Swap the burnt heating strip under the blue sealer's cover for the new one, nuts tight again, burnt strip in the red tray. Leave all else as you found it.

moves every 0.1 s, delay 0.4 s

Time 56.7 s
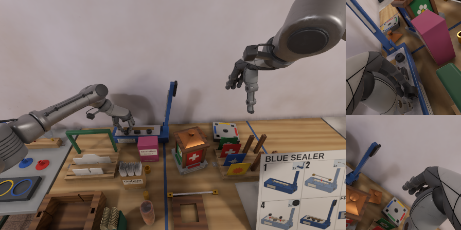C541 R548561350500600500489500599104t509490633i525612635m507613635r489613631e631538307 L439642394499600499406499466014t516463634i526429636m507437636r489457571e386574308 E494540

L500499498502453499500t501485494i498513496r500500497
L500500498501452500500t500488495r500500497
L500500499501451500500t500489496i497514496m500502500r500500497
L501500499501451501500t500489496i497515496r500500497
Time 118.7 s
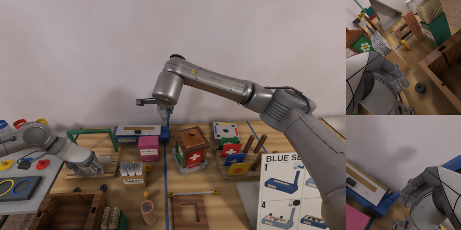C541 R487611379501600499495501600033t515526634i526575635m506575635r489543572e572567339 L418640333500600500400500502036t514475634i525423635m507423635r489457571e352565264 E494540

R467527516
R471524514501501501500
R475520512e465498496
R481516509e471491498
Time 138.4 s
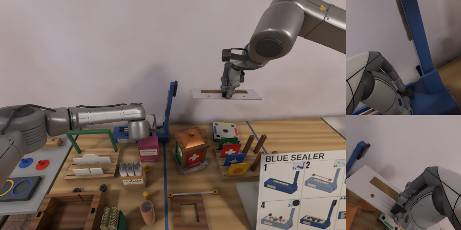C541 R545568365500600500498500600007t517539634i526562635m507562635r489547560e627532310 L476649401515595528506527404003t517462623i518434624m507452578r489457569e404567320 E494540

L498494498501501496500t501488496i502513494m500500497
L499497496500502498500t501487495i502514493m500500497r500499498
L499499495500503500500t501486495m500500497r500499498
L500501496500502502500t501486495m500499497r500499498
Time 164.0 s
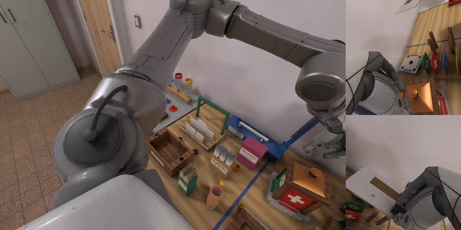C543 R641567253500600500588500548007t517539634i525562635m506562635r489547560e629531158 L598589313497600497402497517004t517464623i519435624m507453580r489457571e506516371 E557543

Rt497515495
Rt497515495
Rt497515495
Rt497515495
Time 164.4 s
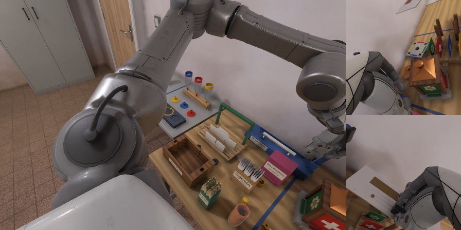C543 R641567253500600500588500548007t517538634i525562635m506562635r489547560e631531154 L599589313497600498402497517004t517464623i519435624m507453580r489457571e511516369 E557543

Rt497515495
Rt497515495
Rt497515495i498491496
Rt497515495
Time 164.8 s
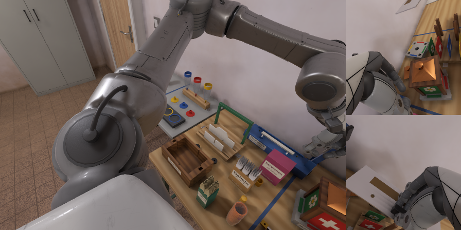C543 R640567254500600500588500548007t517538634i525562635m506562635r489547560e629531156 L598589314496600498402497517004t517464623i519435624m507453580r489457571e508516371 E557543

Rt497515495m500493497
Rt497515495i499491497 E491501
Rt497515495 E468504
Rt497515495 E435509
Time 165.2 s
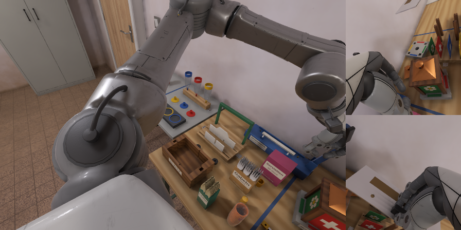C543 R641567254500600500588500548007t517538634i525562635m506562635r489547560e629531156 L598589314496600498402497517004t517464623i519435624m507453580r489457571e509516371 E557543

Rt497515495 E401514
Rt497515495 E376518
Rt497515495 E364520
Rt497515495 E367519
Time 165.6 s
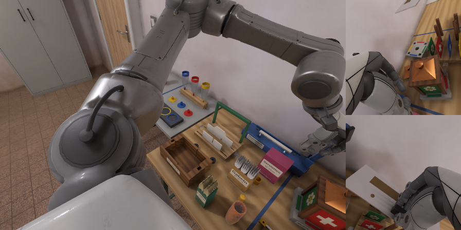C544 R637567269500600500582500557007t517538634i526562635m507562635r489547560e637531171 L589589324497600498400497506004t517464623i519435624m507453580r489457571e493516371 E551543

Rt497515495 E384517
Rt497515495 E414512
Rt497515495
Rt497515495
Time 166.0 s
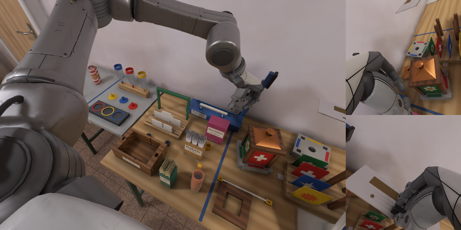C548 R605566328500600500547500588007t517538634i526562635m507562635r489547560e650530240 L537588355498600496408497460004t517464623i519435624m507453580r489457571e431515354 E524547

Rt497515495
Rt497515495
Rt497515495
Rt497515495
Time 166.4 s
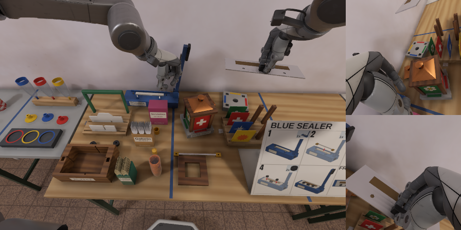C551 R565565360500600500513500599007t517538634i526562635m507562635r489547560e638529293 L492587361499600496428497431004t517464623i519435624m507453580r489457571e393514322 E503550

Rt497515495
Rt497515495 L502502497500499500500t500502500i500498500
Rt497515495 L509509494501496499500
Rt497515495 L517517489501492497500
Rt497515495 L524524485501489496500i499499500
Rt497515495 L528529483502488497500
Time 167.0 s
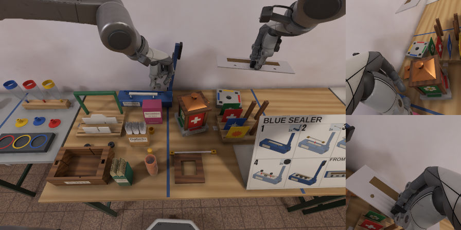C551 R564565361500600500512500599007t517538634i526562635m507562635r489547560e637529295 L490587361500600496429497429004t517464623i519435624m507453580r489457571e392514321 E502550

Rt497515495 L530532482502487497500
Rt497515495 L531533480503487496500
Rt497515495 L531533480503487496500
Rt497515495m500492496 L531533479503487496500
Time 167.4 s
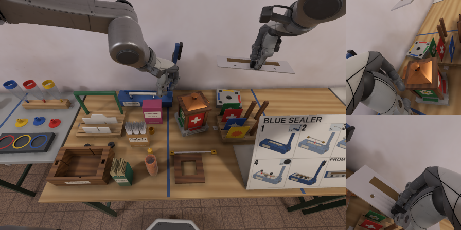C551 R564565361500600500512500599007t517538634i526562635m507562635r489547560e637529295 L500597356504600498440501420007t517466622i518433624m507453580r489457571e402516327 E502550

Rt497515495 L531534479503487497500
Rt497515495 L531534479503487497500
Rt497515495m499493496 L531535479503487497500
Rt497515495 L530535480504487497500
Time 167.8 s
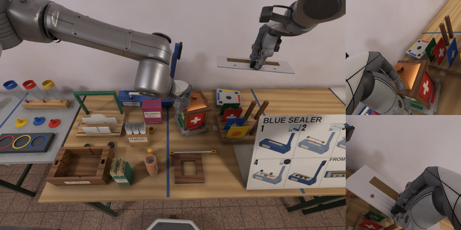C551 R564565361500600500512500599007t517538634i526562635m507562635r489547560e637529295 L512610349509600501455506411007t517466622i518433624m507453580r489457571e418528337 E502550

Rt497515495 L530535481504486497500
Rt497515495 L530535482504485497500
Rt497515495 L529533485505484497500
Rt497515495 L525531488505485498500
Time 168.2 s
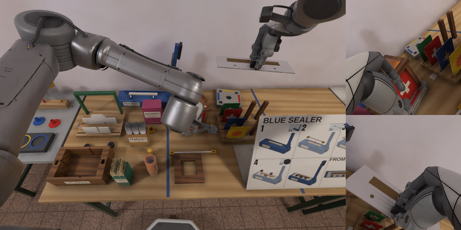C551 R564565361500600500512500599007t517538634i526562635m507562635r489547560e637529295 L526625341513599507473511404007t517466622i518433624m507453580r489457571e439546341 E502550

Rt497515495 L519528492504488499500
Rt497515495 L513525495503491499500e528517489
Rt497515495 L506521497e520506493
Rt497515495 L501515498501498499500e510504496
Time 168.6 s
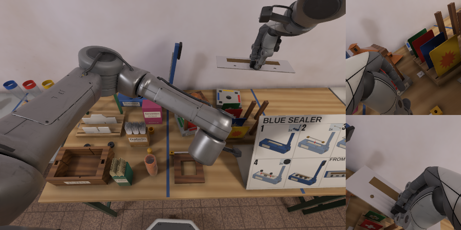C551 R563565361500600500512500599007t517538634i526562635m507562635r489547560e636529295 L539639335515597517495517402007t517466622i518433624m507453580r489457571e460564337 E502550

Rt497515495 L499508499
Rt497515495
Rt497515495
Rt497515495
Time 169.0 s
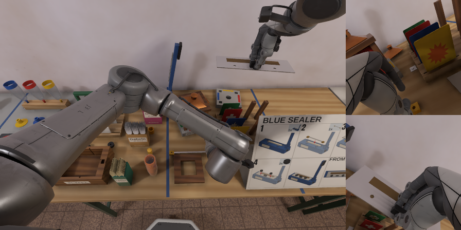C551 R563565361500600500512500599007t517538634i526562635m507562635r489547560e636529296 L544650334514597521506521402007t517466622i518433624m507453580r489457571e469569333 E502550

Rt497515495
Rt497515495
Rt497515495 L498499500
Rt497515495
Rt497515495
Rt497515495
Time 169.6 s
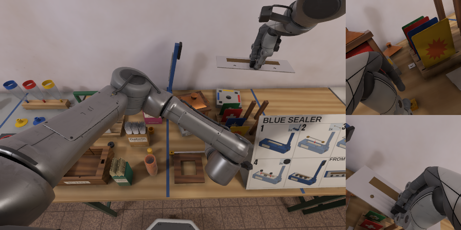C551 R563565361500600500512500599007t517538634i526562635m507562635r489547560e636529295 L544651334515597522507521402007t517466622i518433624m507453580r489457571e469570333 E502550

Rt497515495
Rt497515495
Rt497515495 L498505499
Rt497515495 L497515498
Rt497515495 L498518498
Rt497515495 L498515499
Rt497515495 L499509499
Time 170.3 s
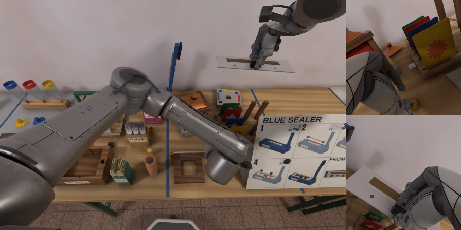C551 R563565361500600500512500599007t517538634i526562635m507562635r489547560e636529295 L544651334515597522507521402007t517466622i518433624m507453580r489457571e469570333 E502550

Rt497515495
Rt497515495m500493497
Rt497515495 Lt500499500i500501500
Rt497515495 Lt501495500i501504500
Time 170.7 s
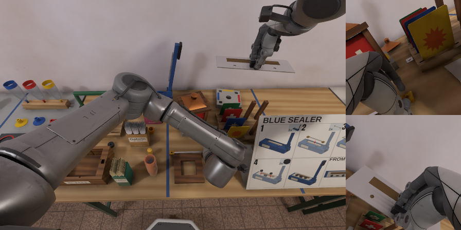C551 R563565361500600500512500599007t517538634i526562635m507562635r489547560e636529295 L543658334515597522507521402007t517466622i518433624m507453580r489457571e470574332 E502550

Rt497515495 Li501505500
Rt497515495 Lt500499499i500501499
Rt497515495 Lt501494497i501506496m500500498r500500498
Rt497515495 Lt501490496i502510495m500500496r500500497
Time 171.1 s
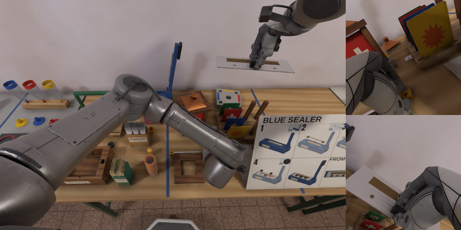C551 R563565361500600500512500599007t517538634i526562635m507562635r489547560e636529295 L543659334515597522507521402006t517465622i518433624m507453580r489457571e470574331 E502550

Rt497515495 Lt500494498i500505498r500500497
Rt497515495 Lt500494498i500505498m500500497r500500497
Rt497515495 Lt501493498i501506498m500500497r500500497
Rt497515495i498492497 Li501507498r500499497
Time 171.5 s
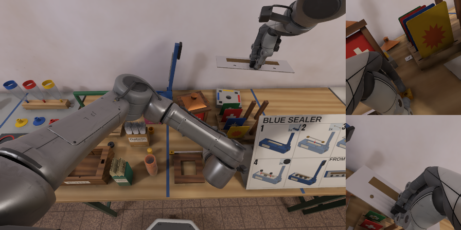C551 R563565361500600500512500599007t517538634i526562635m508562635r489547560e636529295 L543659334515597522507521402003t517464622i519435623m507453579r489457570e470574332 E502550

Rt497515495 Lt500491497i501508497m500499497
Rt497515495
Rt497515495 L504499499500502500500t501490497i502509496m500499498r500499498
Rt498515495 L511498499500505500500t501489496i502510495
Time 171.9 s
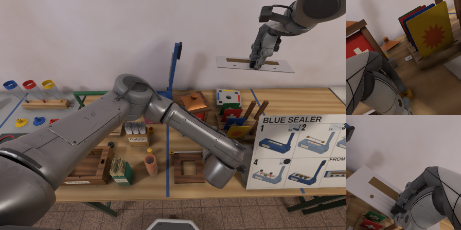C551 R563565361500600500512500599007t517538634i526562635m508562635r489547560e636529296 L543659334515597522507521402003t517463622i519435623m507453574r489457566e470574332 E502550

Rt498515495 L520498499500509500500t501488496i502511495m500500498r500499498
Rt498515495 L528498499500512500500t501487495i502512494
Rt498515495 L529498499500512500500t501486495i502513494m500500498r500499499
Rt498515495 L526498499500511500500t501485494i502514493r500499499e508499497
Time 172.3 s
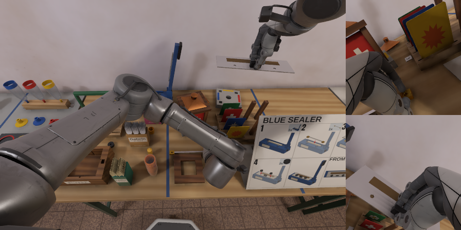C551 R563565361500600500512500599007t517539634i525562635m508562635r489547560e636529295 L545658334515597521505521402004t517463622i519435624m507452572r489455564e471573331 E502550

Rt498515495 L520499499500509499500t501485494m500500499r500499498e504503497
Rt498515495 L514501499500506499500t501486495i502513494m500500499e499506498
Rt498515495 L507501499500504499500t500494498i501506498r500501500e499507498
Rt498515495 Lt500501500i500500501m500500501r500501501
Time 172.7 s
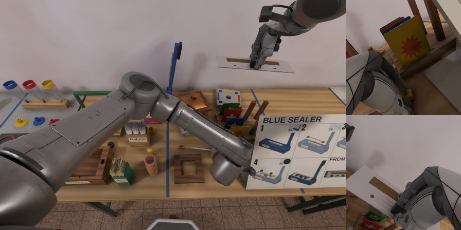C551 R563565361500600500512500599007t517539634i525562635m508562635r489547560e636529295 L556658334517597519489521403003t517463622i518435624m507452570r489454562e476572330 E502550

Rt498515495 Li500499500m500500501r500500501
Rt498515495 Lt500501500
Rt498515495 Lt500501500i500498500
Rt498515495 Lt500502500i500498500
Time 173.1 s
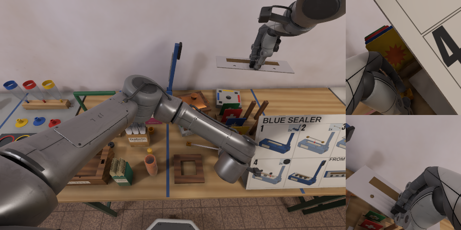C551 R563565361500600500512500599007t517539634i525562635m508562635r489547560e636529296 L562659334519597517481521404004t517463623i518435624m507452569r489454561e476573329 E502550

Rt498515495i499492497 Li500498500
Rt498515495
Rt498515495
Rt498515495 Li500501500
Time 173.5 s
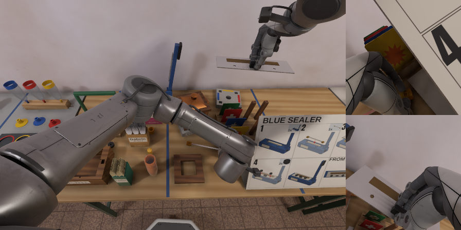C551 R563565361500600500512500599007t517539634i525562635m508562635r489547560e636529295 L562659334520597517481521404006t517465623i518433623m507452569r489454562e476574329 E502550

Rt498515495 Lt500499500i499500500m500501506r500502506
Rt498515495m499492496 L496492496499500500500m499501511r500503510
Rt498515495 L492483492t501494498i501504498m499501508r500502507
Rt498515495 L483477492497500501500t501489496i502510496m500500501r499500500
Rt498515495 L473475495494501502500t500501500i500499500m500500499r500500499
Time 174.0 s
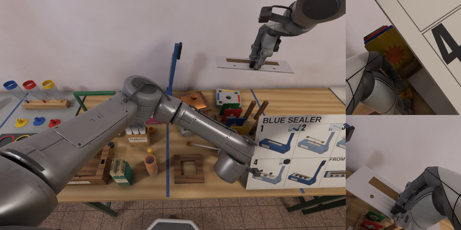C551 R563565361500600500512500599007t517539634i526562635m508562635r489547560e636529295 L562659334520597517481521404007t517466622i518432623m507452570r489454562e476574329 E502550

Rt498515495 L466478504494501501500i499498502m500499502r500500502
Rt498515495 L464483515t499506502
Rt498515495 L467492518498500501500
Rt498515495 L473499517m500500501
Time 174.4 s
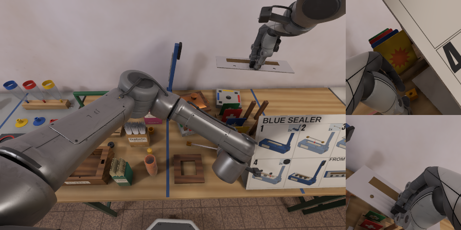C551 R563565361500600500512500599007t517538634i526562635m507562635r489547560e636529296 L557652331519597513480517403000t518458620i520438621m507453577r489456569e470567334 E502550

Rt498515495 L482506511e480503503
Rt498515495 L491512505
Rt498515495 L497511501
Rt499515495 L498505500
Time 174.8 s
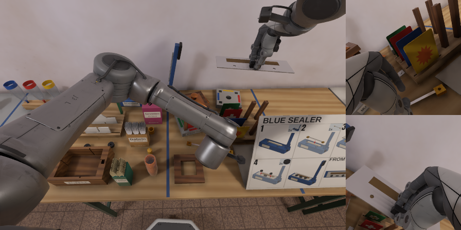C551 R563565361500600500512500599007t517538634i526562635m507562635r489547560e637529295 L543647336518598509479512403005t517464622i518434624m507453580r489456571e457561338 E502550

Rt499515495
Rt499515495
Rt499515495
Rt499515495 L499504499
